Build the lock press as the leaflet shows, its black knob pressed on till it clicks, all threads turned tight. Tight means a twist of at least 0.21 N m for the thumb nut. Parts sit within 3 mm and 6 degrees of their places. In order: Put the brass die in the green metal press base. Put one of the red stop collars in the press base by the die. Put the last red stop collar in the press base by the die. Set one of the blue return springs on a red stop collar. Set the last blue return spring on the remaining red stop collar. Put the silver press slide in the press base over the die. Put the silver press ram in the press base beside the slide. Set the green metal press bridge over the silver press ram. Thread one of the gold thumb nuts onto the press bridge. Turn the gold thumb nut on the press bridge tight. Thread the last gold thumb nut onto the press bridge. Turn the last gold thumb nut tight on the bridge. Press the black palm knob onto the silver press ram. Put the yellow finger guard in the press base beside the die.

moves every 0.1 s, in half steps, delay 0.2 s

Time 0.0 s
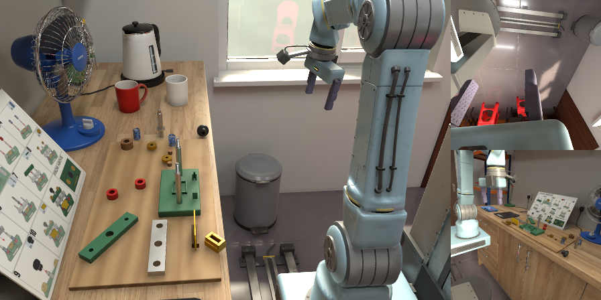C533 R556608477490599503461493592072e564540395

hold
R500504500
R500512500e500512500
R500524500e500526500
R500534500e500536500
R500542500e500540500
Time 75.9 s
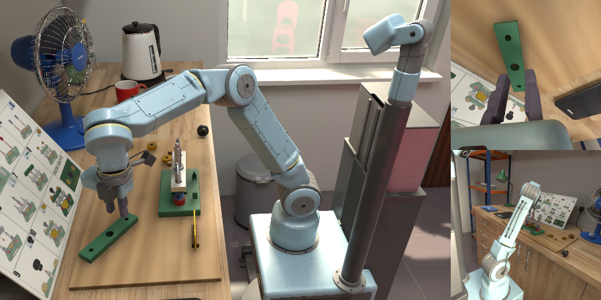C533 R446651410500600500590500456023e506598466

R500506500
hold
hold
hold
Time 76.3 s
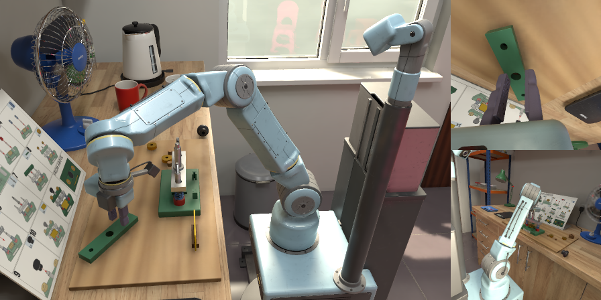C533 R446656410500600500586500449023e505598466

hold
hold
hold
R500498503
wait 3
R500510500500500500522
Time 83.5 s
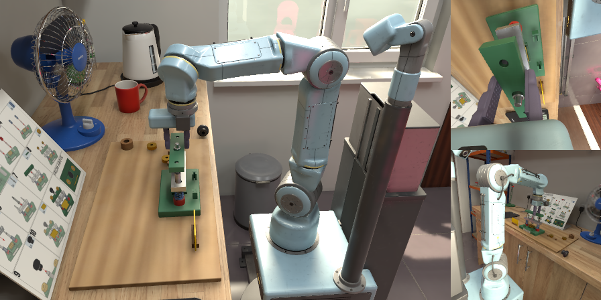C533 R477634454500600500600500508033e558584468

R500510500
R500508500
R500508500
R500506500
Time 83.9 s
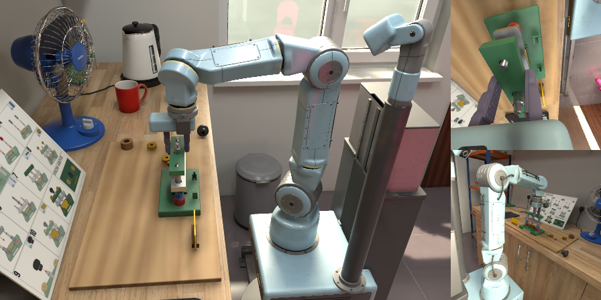C533 R477636454500600500600500508033e558584468

hold
hold
R500500500
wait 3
R500500500500500500510
R500502500500500500509
hold
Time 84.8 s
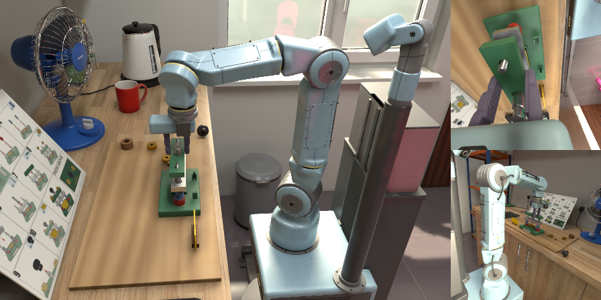C533 R477637454500600500600500508033e558584468

R500502500
R500492500
R503468500
R502446503
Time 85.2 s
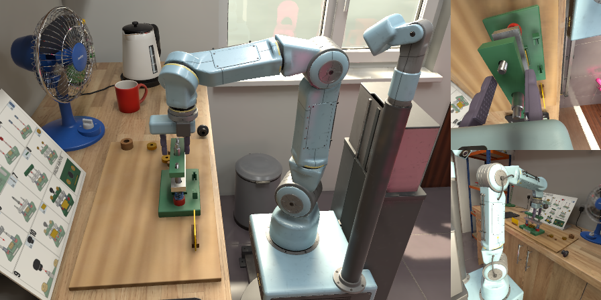C533 R477637454500600500600500508042e558584468

R500430510500498500500
R490440527
R479480556500496500500
R471520574500494500500
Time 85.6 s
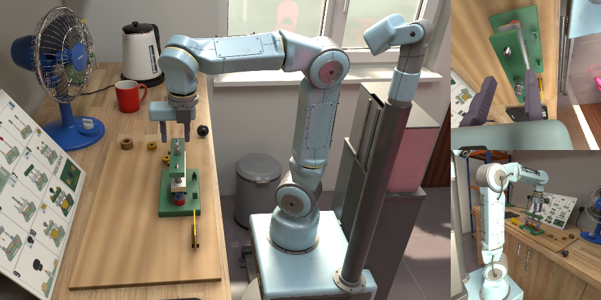C533 R477627455500600500600500509042e558584469

R473542578500494500500
R476556571
R476564565502496499500
R479572556500494500500
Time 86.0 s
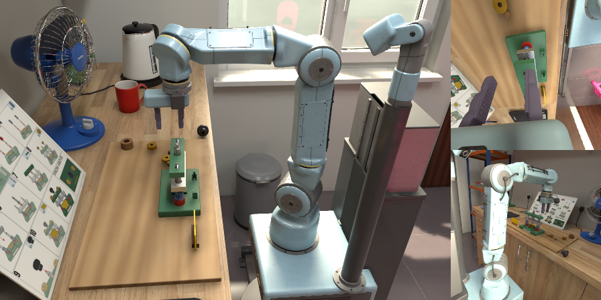C533 R473627467500600500599500512042e554584472

R482578546500494500500
R486576535500496500500
R491566522
R498546511501498502500
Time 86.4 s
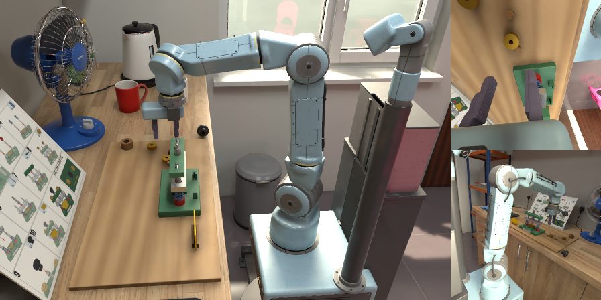C533 R468644481500600500599500517042e548584475

R499524506
R498508501
R500502500
hold
